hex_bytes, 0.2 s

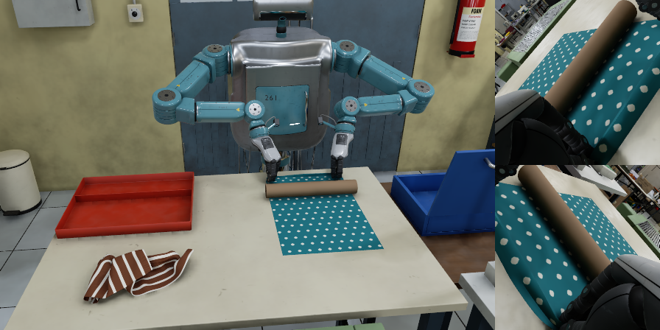R 68 670 1205, 0 100 0, 39 0 -92, 0, tips 15 38 124, 22 48 125, 5 47 125. L 282 670 1222, 0 100 0, 23 0 97, 0, tips 14 -39 125, 22 -48 125, 3 -47 125. Base. Camera 685, -1 46 89, 100 2 0

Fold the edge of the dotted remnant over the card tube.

7FC8087EE800800800FFF8008008008008008008008008007FE7FC7EE800800800FFF800800800800800800800800800800800800
